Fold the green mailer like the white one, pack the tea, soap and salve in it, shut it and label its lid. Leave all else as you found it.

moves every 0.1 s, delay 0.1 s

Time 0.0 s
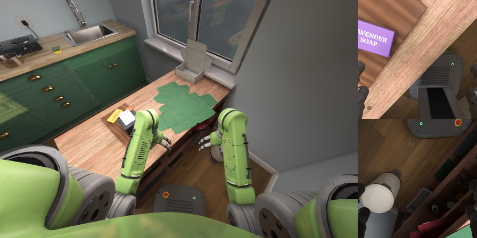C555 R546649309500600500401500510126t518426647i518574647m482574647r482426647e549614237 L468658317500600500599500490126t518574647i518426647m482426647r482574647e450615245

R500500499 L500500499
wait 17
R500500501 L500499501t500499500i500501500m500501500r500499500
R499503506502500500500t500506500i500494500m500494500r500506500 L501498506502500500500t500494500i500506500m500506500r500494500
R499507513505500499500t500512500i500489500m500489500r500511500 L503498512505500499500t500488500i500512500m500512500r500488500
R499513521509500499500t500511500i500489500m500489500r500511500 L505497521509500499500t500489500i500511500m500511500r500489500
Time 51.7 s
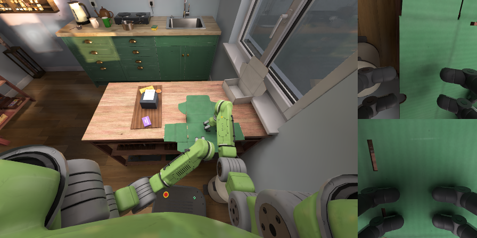C555 R559683357499600506400499500033t519474627i518523627m482525629r482476629e552629277 L533682320513592536494464593048t518532630i518468631m482468631r482532631e461638257

L500510515
L500499516
L500490515
L501483512m500506499
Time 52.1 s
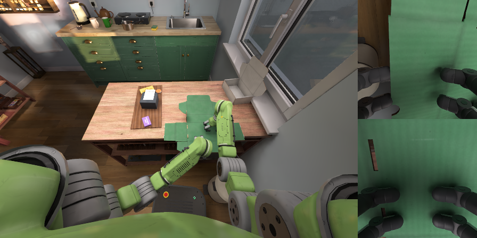C555 R559683357499600506400499500034t519474628i518524628m482525629r482474629e553629278 L533682324513593535494465594053t518532630i518462631m482461631r482532631e463638259

L502480511i500506499m500509499
L502481512i500508499m500511499
L502482514i500510499m500513499
L502483515i500511498m500514499
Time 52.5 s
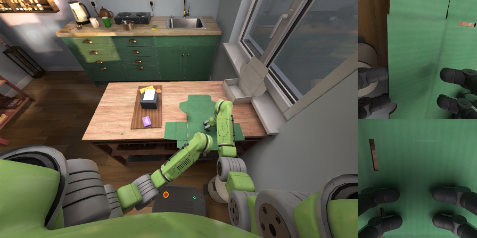C555 R559683357499600506400499499034t519474628i518524628m482525630r482474629e553629278 L533676326513593535495465594054t518532630i518462632m482460631r482532631e465637260

L503484518500499500500i500512497m500515498
L503487521499499501500i500511497m500516498
L501492522497499501500i500507498m500515499
L500494522495500500500
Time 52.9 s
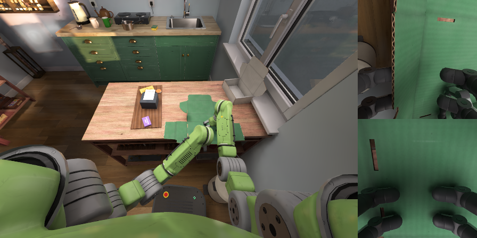C555 R559683357499600506400499499034t519474628i518524628m482526630r482474629e552629278 L533670332513594533495467594043t518532630i518473629m482470629r482532631e468635265

L500498524492500500500i500501500
L500502526490500500500i500496502m500505500
L499506527489501500500i500494502m500503501
L499510526488502500500m500501501
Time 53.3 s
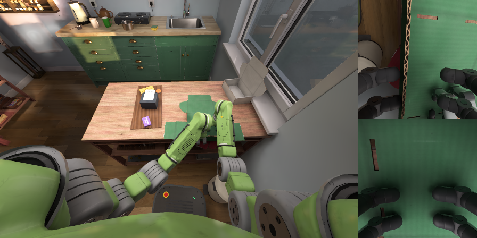C555 R559683357499600506400499499034t519474628i518524628m482526630r482474629e553629278 L533671341514597520496481598045t518532630i518471630m482474629r482532631e474630275

L499511522489501500500m500500501
L499512517491501500500m500499501
L499509511495501500500m500499501
L499506506497500500500m500498502
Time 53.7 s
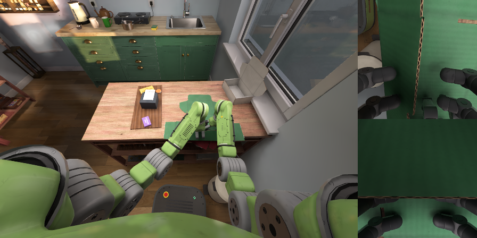C555 R559683357499600506400499499034t519474628i518524628m482526630r482474629e552629277 L533675348514599506498494600048t518532630i518468631m482472630r482532631e478626284

L499504503m500498502
Lm500497502
hold
L499502500m500498500
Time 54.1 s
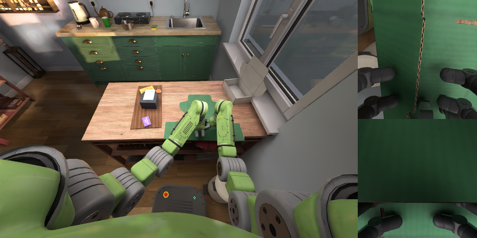C555 R559683357499600506400499499034t519474628i518524628m482526630r482474629e552629277 L533675348514599505498495600049t518532630i518467630m482469631r482532631e478626286

L499499497503500501500
L500495492506500501500m500499500
L500491483510499500500i500502501m500499500
L500489475513498500500
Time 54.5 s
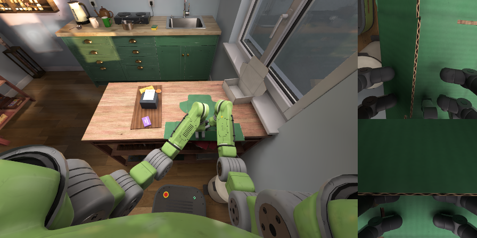C555 R559683357499600506400499499034t519474628i518524628m482526630r482474629e552629277 L533673345514598513497487599049t518532630i518467631m482467631r482532631e476628280

L500490469514498500500i500502500m500500499
R499512494t500498503i500504503 L502492468512499500500
R499506495t500497503i500505503m500503501r500498501 L505495474505500500500i500500499
R499498496499499501500t500495503i500507503m500505501r500496501 L507497482497501500500i500499500
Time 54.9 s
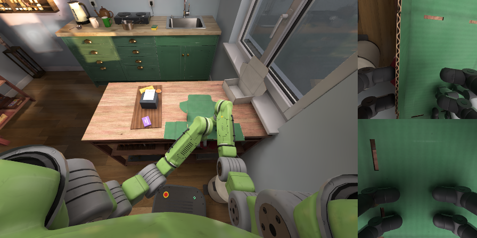C555 R559683356499600505400499499035t518473629i518525629m482527630r482473630e553629277 L534669332514595528495473596047t518532630i518469630m482468630r482532631e470633267

R500486495500496502500t500494503i500508502m500506501r500495501 L509496489488502499500
R501474494501492503500 L511493494483502498500
R502468491500488503500t500498500r500497500 L512492496481503498500
R503469488499484504500 L511492496481503498500
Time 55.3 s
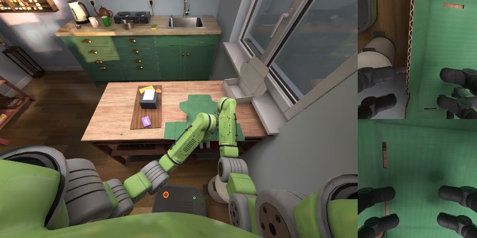C555 R559674353495600505401496488048t519468631i518532630m482532631r482469630e553627275 L538667329516599507498493600048t518532630i518468631m482468630r482532631e475629273

R503471487499483504500 L510493497482503499500
R501472486499482505500 L509494498484503499500
R503475486499482504500i500504500 L508496498487503499500
R506479487500482503500 L505497498491502499500
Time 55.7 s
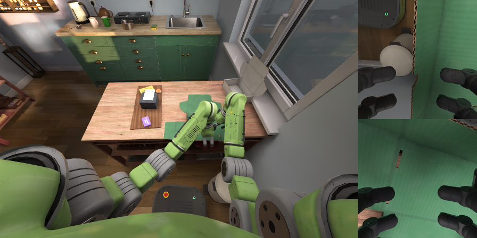C555 R561661348487599502409489461048t519468630i518532630m482528630r482468630e555621274 L543665326517597482502518598048t518532630i518468631m482468630r482530631e481622282

R508486487500481502500i500501500 Lr500503500
R510492488501481500500
R513496490502481499500i500499500m500504500 L499500499499500500500
R514498490502482500500m500501500
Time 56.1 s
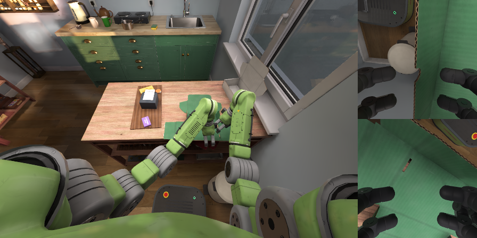C555 R565658344486599500421489440049t519468630i518532630m482532631r482468630e556617271 L543664327518596480502520598048t518532630i518468631m482468630r482533631e482621284

R514499490502482500500 Lr500499500
R515499491503482500500
R514498491503482500500
R514498490502482499500
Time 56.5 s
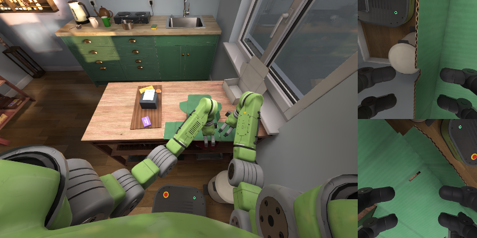C555 R572658340485599500440491421048t519468631i518532630m482532631r482468630e558615268 L543664327518596479502521598048t518532630i518468631m482468630r482532631e482621284

R514499490502482499500
R514499490502483500500
R513500490503483500500
R510503489503482500500
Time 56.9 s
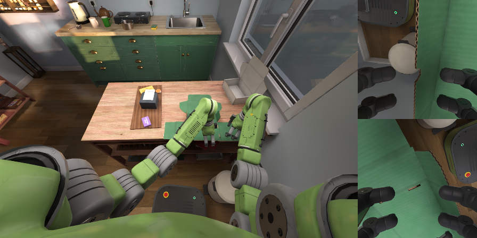C555 R579658335486599500466495406048t519468631i518532630m482532631r482468630e559613266 L543664327518596479502521598048t518532630i518468631m482468630r482532631e482621284

R508507488502482500500
R506509487502482499500
R504510487503483499500
R503509487503485500500
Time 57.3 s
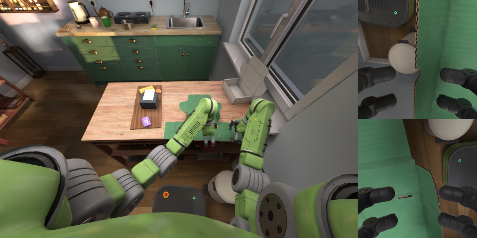C555 R581662330486599500491499400048t519468631i518532630m482532631r482468630e559614262 L543664327518596479502521598048t518532630i518468631m482468630r482532631e482621284

R502508490501488500500
R501505493501492500500
hold
R500500498500499500500
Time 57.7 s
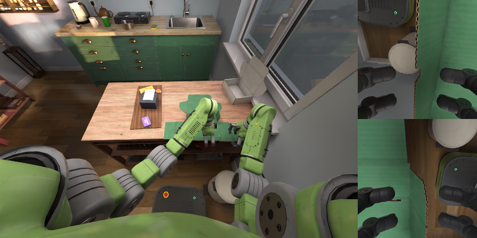C555 R582664328486599500501500400048t519468631i518532630m482532631r482468630e558615259 L543664327518596479502521598048t518532630i518468631m482468630r482532631e482621284

hold
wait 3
L498499499
L498498497
hold
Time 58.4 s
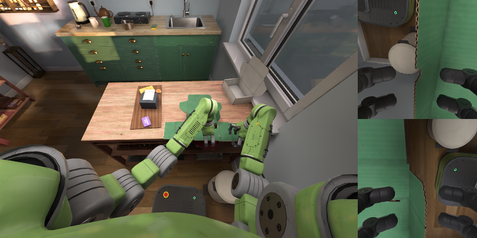C555 R582664328486599500501500400048t519468631i518532630m482532631r482468630e558615259 L543664326518596479502521598048t518532630i518468631m482468630r482532631e481621283

hold
hold
L498502500498501500500
L498504501495502500500
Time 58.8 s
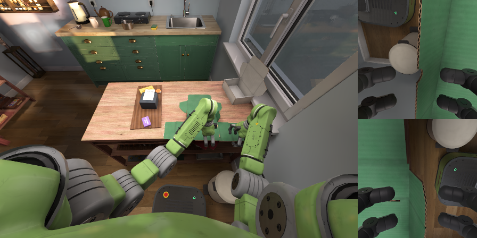C555 R582664328486599500501500400048t519468631i518532630m482532631r482468630e558615259 L543664326517596479502521598048t518532630i518468631m482468630r482532631e482621284

L498508502491504500500
R499499500 L498512504489505500500
L498516507489504500500
L498518509490503500500
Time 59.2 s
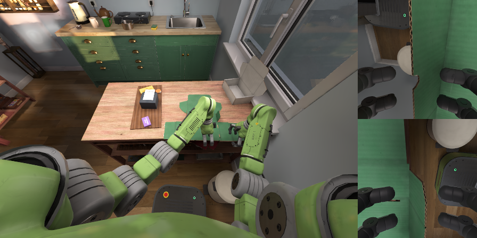C555 R582664328486599500501500400048t519468631i518532630m482532631r482468630e558615259 L542669327515592465508534594048t518532630i518468631m482468630r482532631e484618291

L499519510494502499500
R499500499 L499518509498501499500
R498505499500501499500 L499516505
R497511501500503499500 L499512501
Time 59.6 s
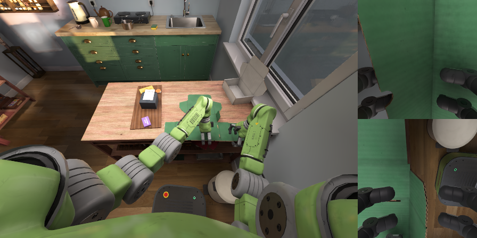C555 R582665328486599500501500400048t519468631i518532630m482532631r482468630e558616259 L542677331514589457511542590048t518532630i518468631m482468630r482532631e487615297

R497517504500503500500 L499511497
R498522508500503500500 L498515494t500502502
R500520513 L498516493t500504503
R502512516 L498517492
